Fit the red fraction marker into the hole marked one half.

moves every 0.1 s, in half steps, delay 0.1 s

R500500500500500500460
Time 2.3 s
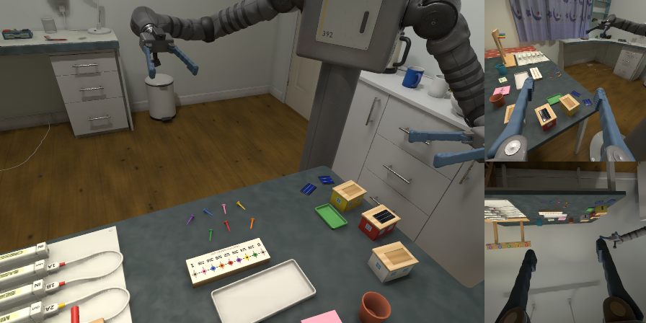C536 R454578462553537424580509560124e466570580 L613589394402520508511514598124e704598464

R508504487500500500460
R519512464501500502460
R537524432504502502500
R552536401507504503460
R563546381510506503460
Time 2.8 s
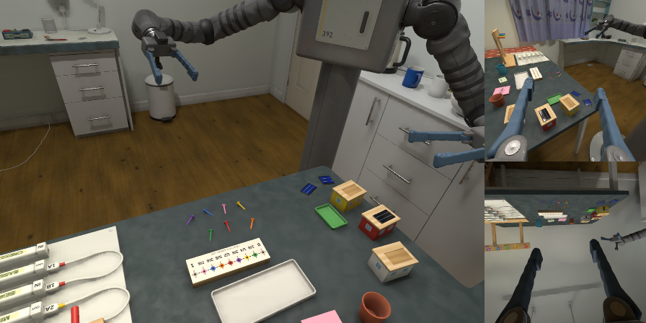C536 R458580455552538424580508559087e465572576 L613589394402520508511514598124e704598464

R566550372511508505460e502544403
R569552370513508505460e506542395
R569554370515510507460e510538390
R569558370517512507460e513530387
R568562371519512509481e517526382
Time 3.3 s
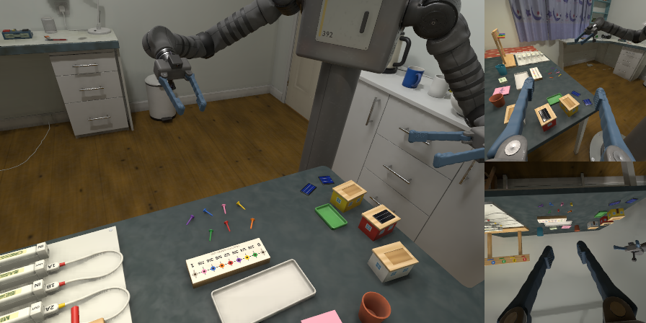C536 R474593424547549426583505556035e466582550 L613589394402520508511514598124e704598464

R567564374520512508500
R565568375521514509500
R564572376523514511500
R563578379523516511500
R560586384525516511500
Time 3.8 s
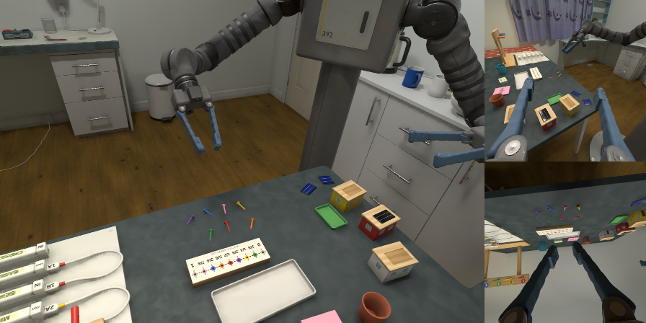C536 R488608396537563431587502549030e472584523 L613589394402520508511514598124e704598464

R555594392525516511500
R547598408525516511500e568500385
R538600426523514511500
R527586449519512509500
R515566470515510507500
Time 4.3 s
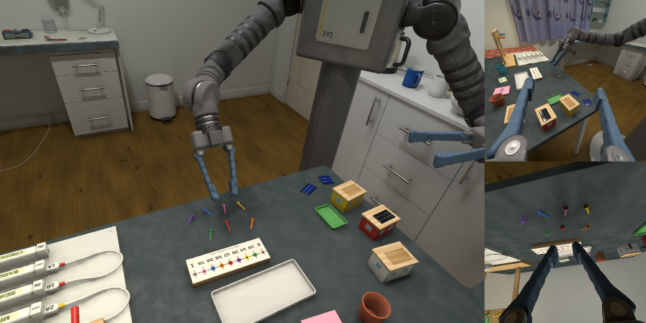C536 R498626378527575440591500541030e483584502 L613589394402520508511514598124e704598464

R505542487
hold
hold
hold
R502502499
hold
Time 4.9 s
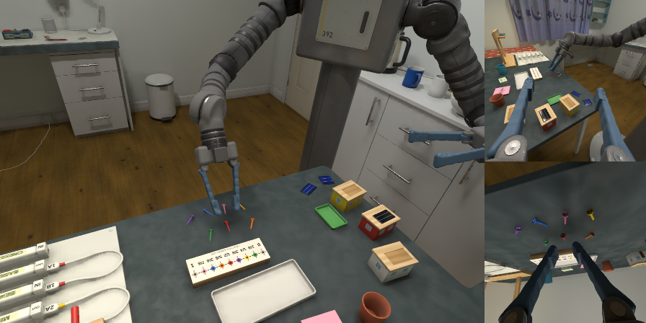C536 R499633375523579443593500537030e488584496 L613589394402520508511514598124e704598464

R500502500500500500494
R500504497
R501508494500498500500
R503518490
R503526488500498500500
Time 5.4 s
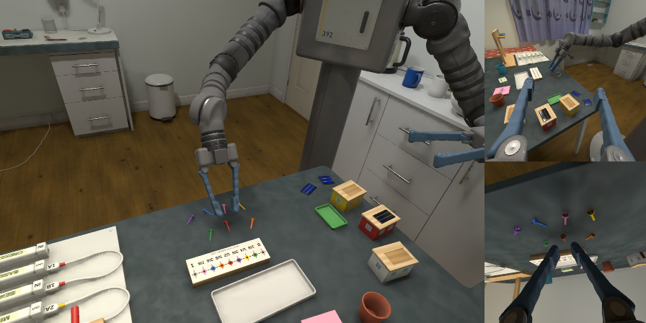C536 R499635375523579443593500538024e488584495 L613589394402520508511514598124e704598464

R505532489500498500500
R503532493
R500528497
R499520498
R499512498
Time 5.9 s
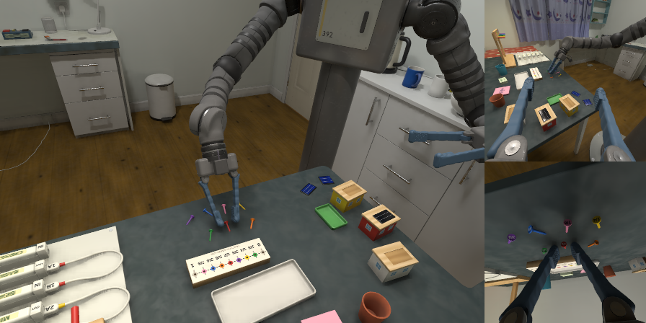C536 R500641373524579443592500539024e492584493 L613589394402520508511514598124e704598464

hold
hold
R500502500500500500484
hold
hold
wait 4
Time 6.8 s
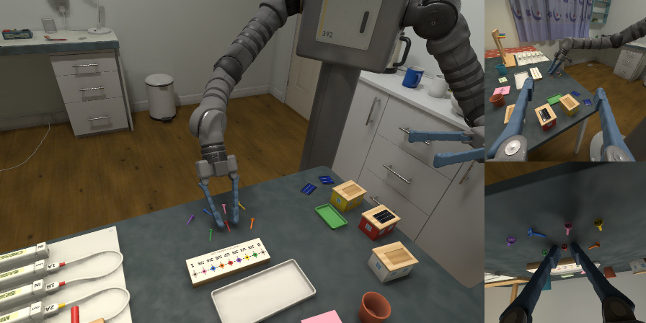C536 R500642373524579443592500539012e492584493 L613589394402520508511514598124e704598464

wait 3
R500482500
R500466500
R500456500
R501462502
R500476500
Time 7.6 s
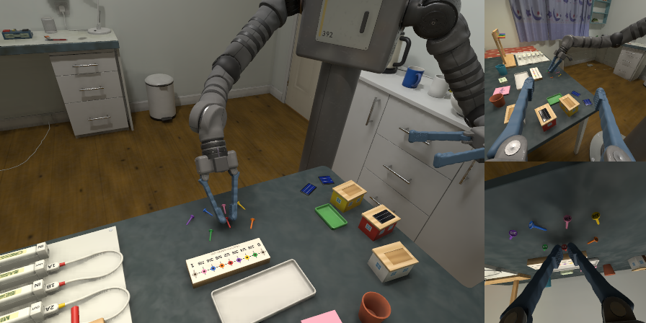C536 R500637373524579443592500539010e490583493 L613589394402520508511514598124e704598464

R500488500
hold
hold
R500494497500488510500
R500488493499474523500
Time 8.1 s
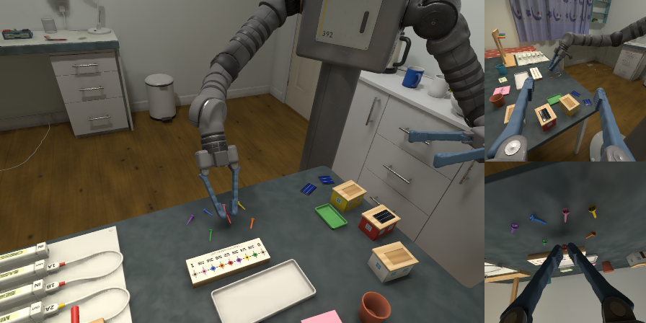C536 R500634373524579443592500539010e489582493 L613589394402520508511514598124e704598464

R501482487499456540500
R503480483500444552500
R504476478499438557500e510448451
R505478472499434560500
R502482469499434560500
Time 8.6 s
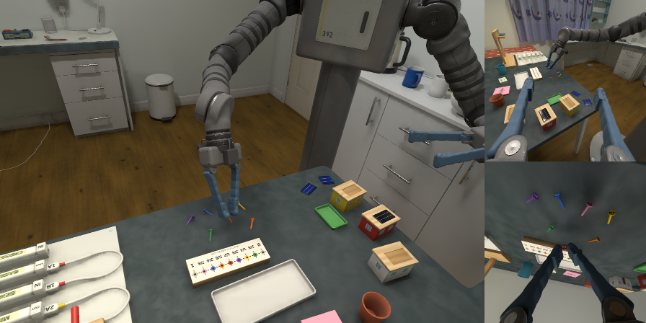C536 R500630369516585450567528569010e489574487 L613589394402520508511514598124e704598464

R503484466500434562500
R503486466499436560500
R504488465499438560500
R503492466497438558500
R503494463497438558500
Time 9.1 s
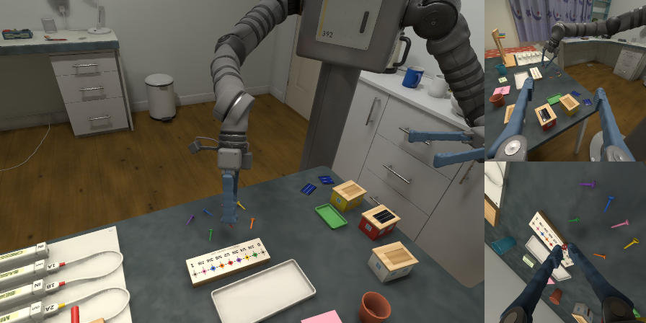C536 R501627362499588453509546588010e495563476 L613589394402520508511514598124e704598464

R505496462498440556500
R505498462499442554500
R505498462499442554500
R505502462498442553500
R505504462497444551500
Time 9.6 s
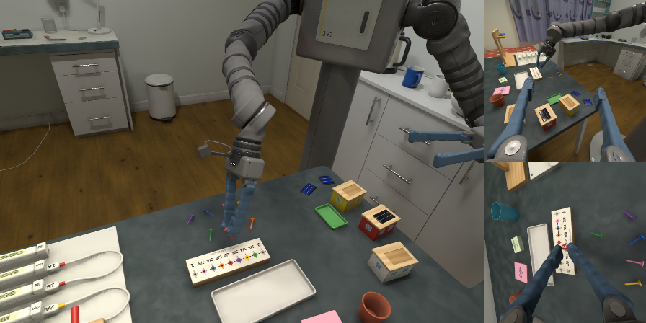C536 R502627354485585449451538578010e502558470 L613589394402520508511514598124e704598464

R505508462496448550500
R504512465498450548500
R505518469498452546500e537500486
R504520475498458538500e529500489
R504520482498466531500
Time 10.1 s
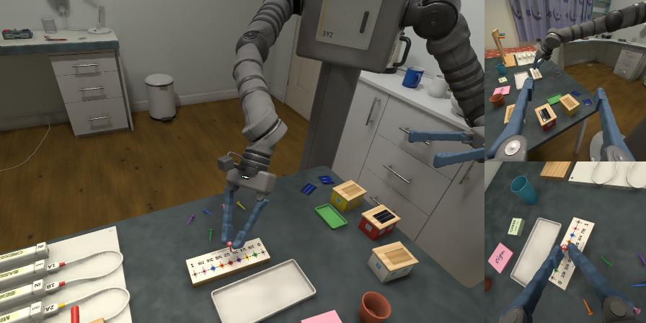C536 R503629346477577440415513550010e511558466 L613589394402520508511514598124e704598464

R500518490500478520500
R502514496499486513500
hold
hold
hold
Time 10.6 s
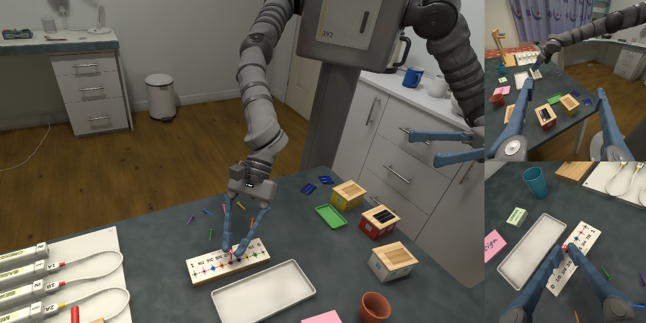C536 R503632344476573437407502538010e514559465 L613589394402520508511514598124e704598464

R500500500
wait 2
R500502500
R498504501
R500508500
R500510500
R500510500
R500510500
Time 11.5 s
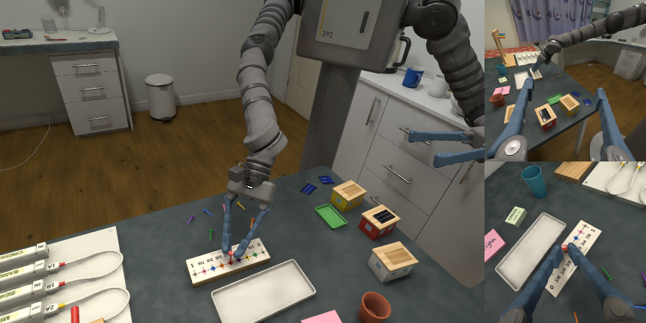C536 R503634344476573436407502538010e515560465 L613589394402520508511514598124e704598464

R498510501501500502500
R500510500
R500510500
R501508502
R500506500
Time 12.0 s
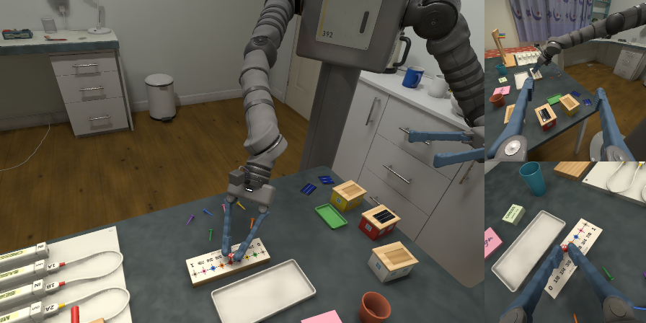C536 R503636344476574437407502538010e517561465 L613589394402520508511514598124e704598464

hold
hold
hold
hold
R500500500500500500510
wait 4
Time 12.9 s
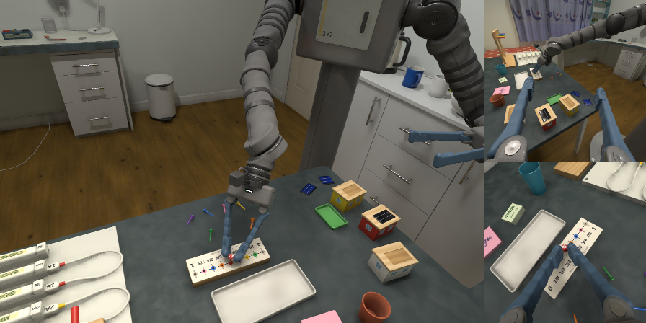C536 R503636344476574437407501538013e518561465 L613589394402520508511514598124e704598464

hold
R501490504
R502474516
R500450532
R496428552
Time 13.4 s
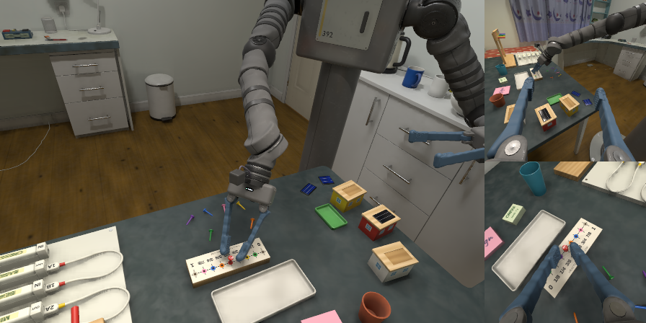C536 R503635345475573437407501538021e514560465 L613589394402520508511514598124e704598464

R487412568500500500529
R478410579
R474418580
R472428574
R473444561
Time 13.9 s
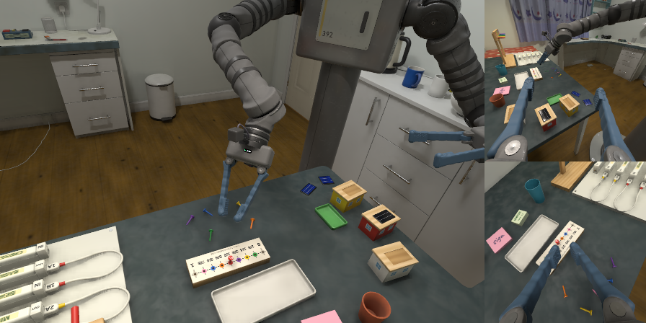C536 R500617359475573436407501538023e487548476 L613589394402520508511514598124e704598464

R477460543
R487476526e473488524
R494490512
R498496504502500499500
hold
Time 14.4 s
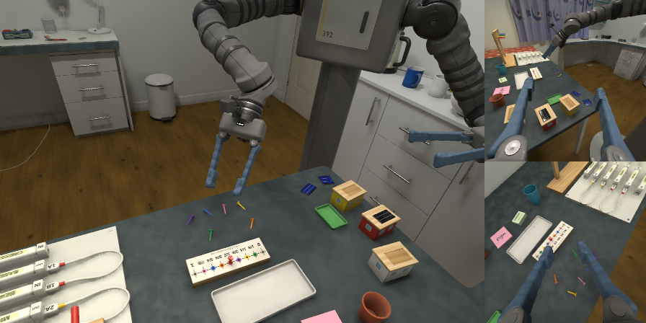C536 R496609369475573436407501538050e477542483 L613589394402520508511514598124e704598464

hold
hold
hold
hold
hold
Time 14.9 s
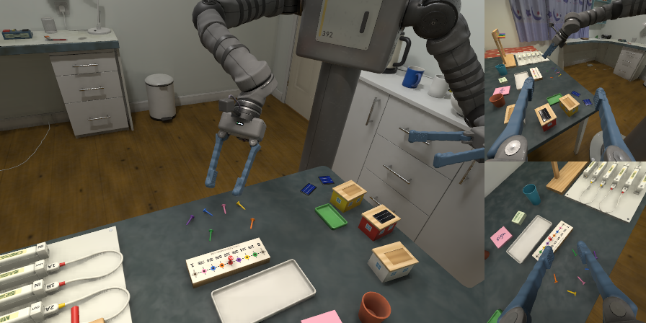C536 R496609369476574437407502538050e477542483 L613589394402520508511514598124e704598464

hold
hold
hold
hold
hold
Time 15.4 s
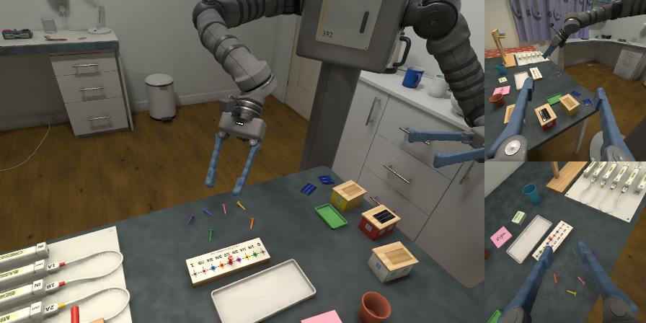C536 R496609369476574437407502538050e477542483 L613589394402520508511514598124e704598464

done
